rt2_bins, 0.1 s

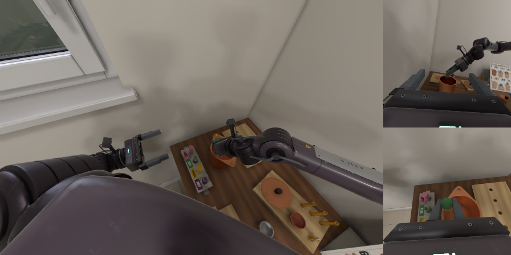R 445 47 192, 46 47 -75, 72 -69 0, 24. L 291 230 285, 73 -69 4, -69 -72 11, 110. Base. Camera 121 31 697, 55 25 -80, 41 -91 0

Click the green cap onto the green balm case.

0 113 136 120 128 128 122 221 128 128 128 128 128 128 0 128 128 128
